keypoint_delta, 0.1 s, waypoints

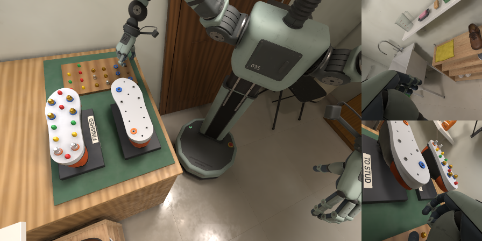R -142 563 616, 1 100 -1, -52 -1 -86, 20, tips 13 17 91, 14 62 91, 5 37 62, -8 34 55. L 349 357 76, 0 100 0, 38 0 92, 81, tips 13 10 103, 18 -89 104, 3 -89 105, -11 -90 102. Base. Camera 737, 13 84 52, 99 -15 0

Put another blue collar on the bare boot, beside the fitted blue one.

R490580540507500500493500500t500499500i500500500m500500500r500500499 L500500500500500500500500500 B500500500
